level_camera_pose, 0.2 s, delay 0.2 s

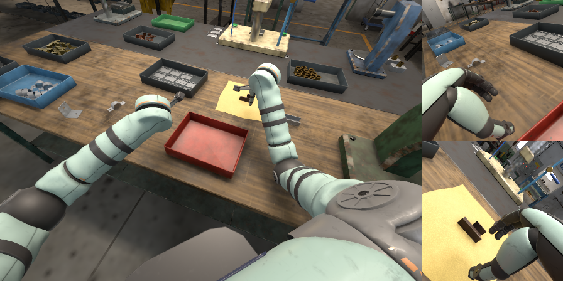R 190 425 563, 5 98 17, 26 -17 95, 56, tips 13 5 105, 18 73 105, 4 74 105. L -147 410 407, 27 87 42, 85 0 -53, 45, tips 13 -11 105, 18 -68 105, 4 -68 105. Camera 522, 3 79 61, 100 -4 0
R548606391505598517526483595056t500500500i500500500m500500500 L463603352527587542585500447045t500500500i500500500m500500500

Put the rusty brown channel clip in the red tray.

R548610391505598517526483595056 L463606352527587542585500447045
